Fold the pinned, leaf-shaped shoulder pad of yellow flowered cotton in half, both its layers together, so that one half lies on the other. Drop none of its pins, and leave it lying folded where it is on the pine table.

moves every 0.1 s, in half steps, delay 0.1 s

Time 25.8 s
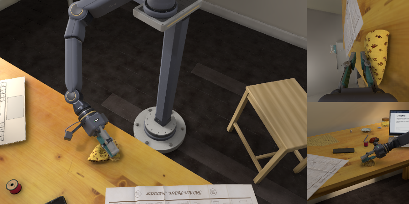C551 R478700358562533429466593513015e446641462

hold
hold
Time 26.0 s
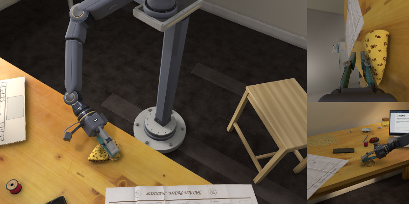C551 R478700358563531429468594512015e446642462

hold
hold
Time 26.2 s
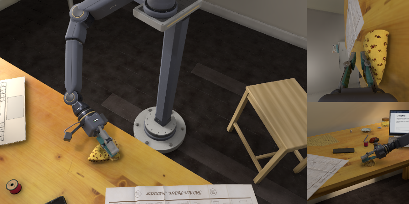C551 R478700358563531429468594512015e446642462

hold
hold
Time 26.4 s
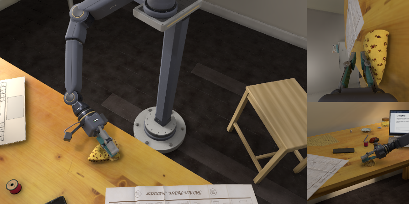C551 R478700358563531429468594512015e446642462

hold
hold
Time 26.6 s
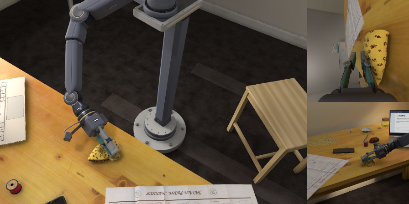C551 R478700358563531429468594512015e446642462

hold
hold
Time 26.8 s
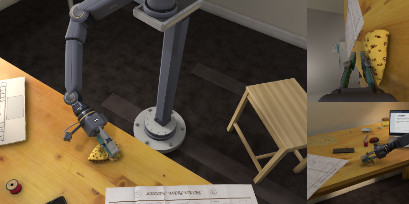C551 R478700358563531429468594512015e446642462

hold
hold
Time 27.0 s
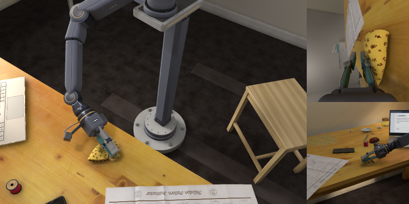C551 R478700358563531429468594512015e446642462

hold
R502492499505500507500
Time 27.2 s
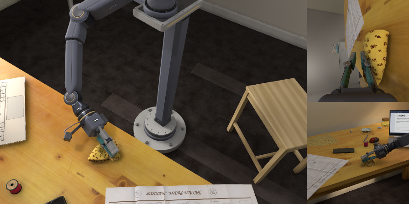C551 R478700358563531429468594512015e446642462

R502482499509500516500
R503470500510498525500
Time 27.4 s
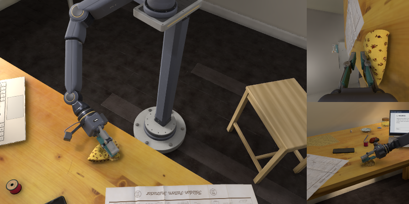C551 R478699358563533429467593514015e445640462

R503464500511498526500
R502470499508500521500
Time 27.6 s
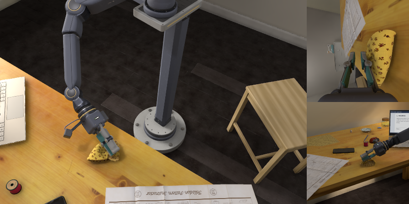C551 R478696358560541431458589517016e443633461

R500482500505500514500
R501492502
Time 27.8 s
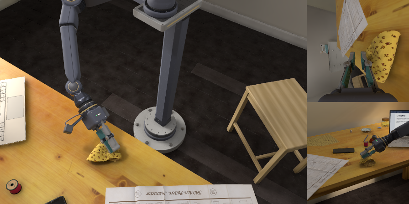C551 R479692358556548432451585520016e441624459

R501498502501500502500
hold
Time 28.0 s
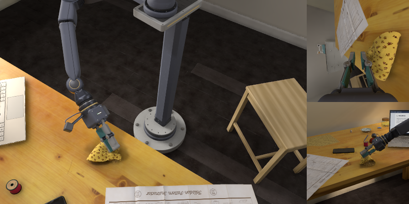C551 R479691358554551433448583521016e441622459

hold
hold
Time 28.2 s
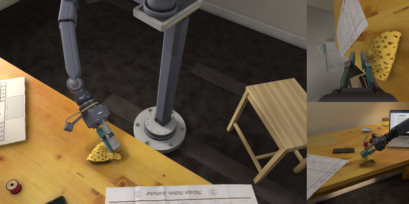C551 R479691358554551433448583521016e441621459

hold
hold
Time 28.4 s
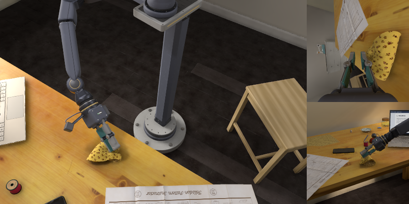C551 R479691358554551433448583521016e441621459

hold
hold
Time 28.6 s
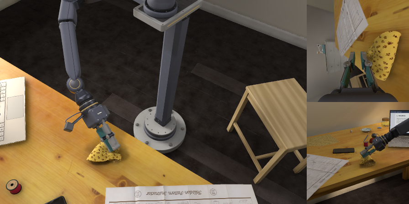C551 R479691358554551433448583521016e441621459

R496494501516518498537
R492488503533538498500
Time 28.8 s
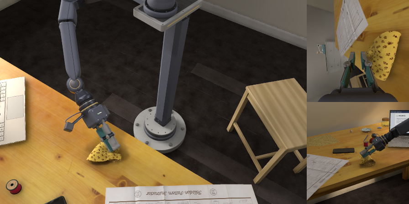C551 R479691358554551433448583521016e441621459

R491484504546552499500
R486488508556562499500
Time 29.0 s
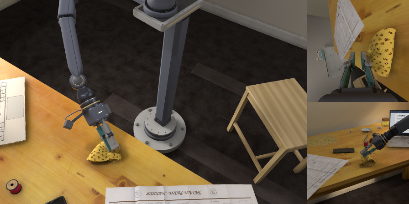C551 R478690359545559433453580538016e441612456

R483494507559566500500
R480498507558566498500
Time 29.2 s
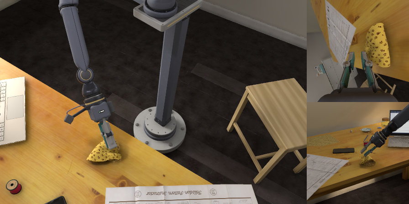C551 R477689360531572438466569563022e447595447

R479500505558564498500e671404382
R478498501556564499500e680448393
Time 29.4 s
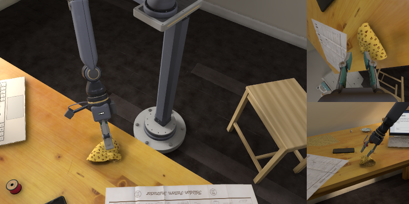C551 R474689361517584449485553583038e461581434

R476498500557568501500e667496407
R476502500559568500500e634542423
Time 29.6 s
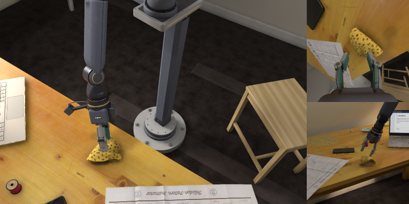C551 R472689361508593465507535593053e480575422

R483504500549552499500
R490504503534534503500
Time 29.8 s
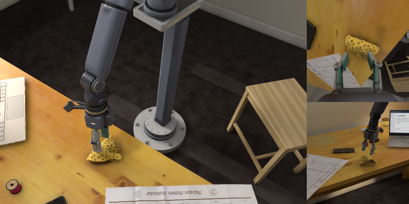C551 R468689361502599488537510592053e497582412

R495504503520518503500
hold
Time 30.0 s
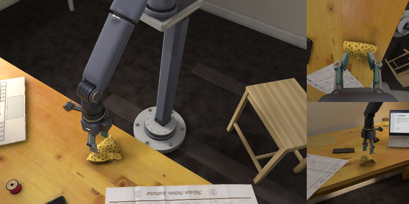C551 R468689361500600497545502589053e499584410

R500502500500502500500
hold
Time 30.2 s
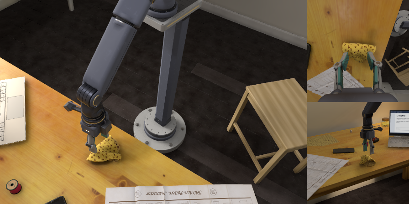C551 R468689361500600500547500588053e500586410

hold
R498508504500506500500
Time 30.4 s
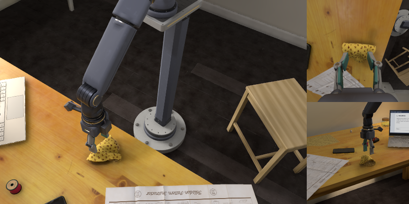C551 R468689361500600500548500588053e500586410

R496516508500516500500
R495524511500518500500
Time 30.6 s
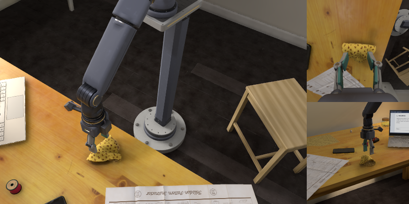C551 R467690362500600500551500586053e500586409

R496530508500514500500
R496532505
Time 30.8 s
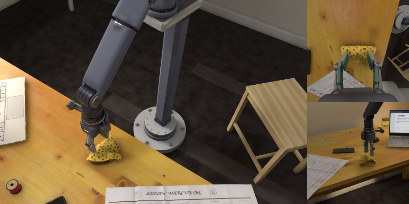C551 R467693363500600500556500583053e500587409

R498530501
R500528500
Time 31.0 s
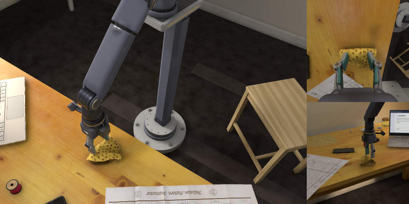C551 R466696363500600500558500581053e499590409

R500526500
R500518500
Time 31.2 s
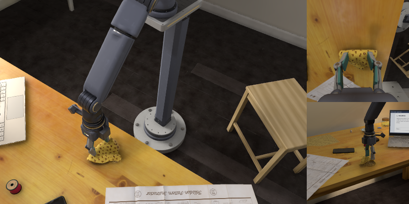C551 R466700363500600500558500581053e498593408

R500512500
hold
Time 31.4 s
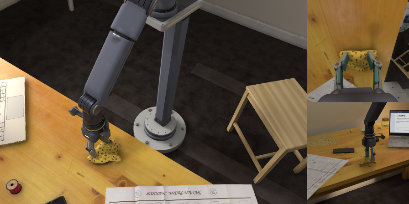C551 R466701363500600500558500581053e498593408

R500506503
hold
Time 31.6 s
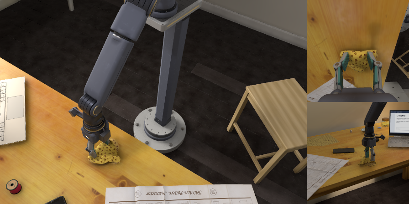C551 R466702363500600500558500581053e498594408

hold
hold
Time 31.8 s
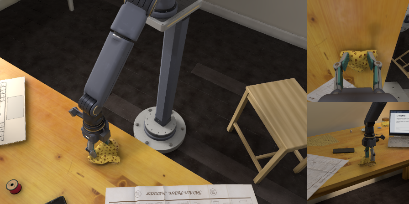C551 R466702363500600500558500581053e498594408

hold
R500480503
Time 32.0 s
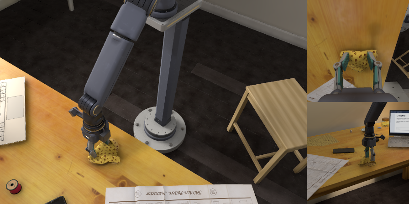C551 R466702363500600500558500581053e498594408

R501452504500500500527
R501426504
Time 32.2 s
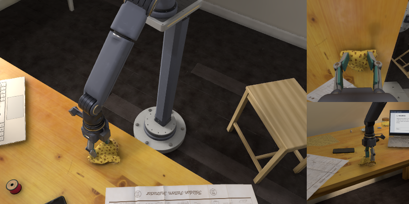C551 R466698363500600500558500581053e499590409

R504412509
R510408520
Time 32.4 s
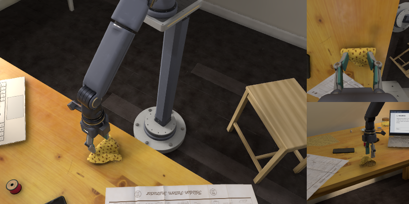C551 R466692364500600499558501581053e499586410

R511416529
R510438527
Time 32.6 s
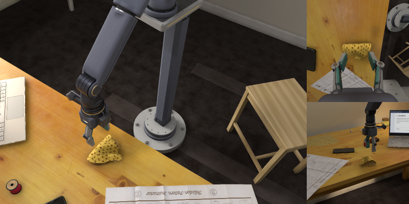C551 R468682366500600499558501581064e501577413

R510462520
R505482511
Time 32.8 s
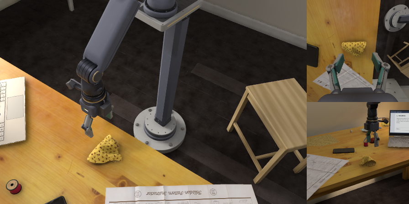C551 R469674369500600499558501581080e504569417

hold
hold
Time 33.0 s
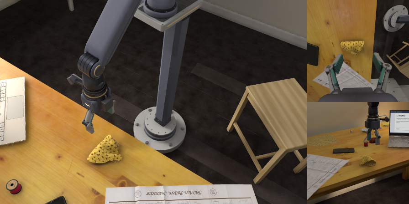C551 R469672370500600499558501581080e504568417

hold
hold
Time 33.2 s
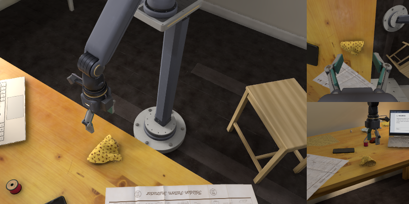C551 R469672370500600500558500581080e504568417

hold
hold
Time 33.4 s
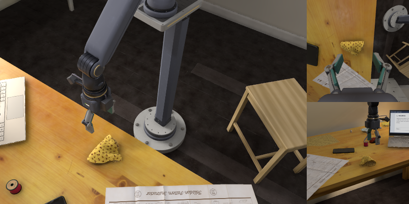C551 R469672370500600500558500581080e504568417

hold
hold
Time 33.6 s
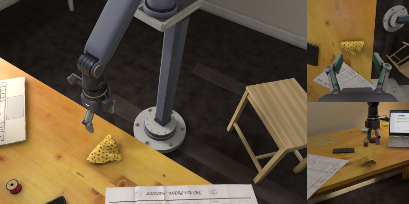C551 R469672370500600500558500581080e504568417

hold
hold
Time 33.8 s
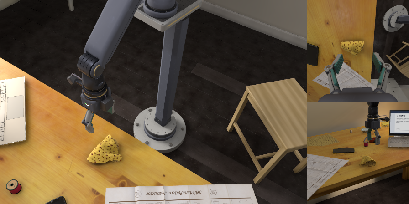C551 R469672370500600500558500581080e504568417

done
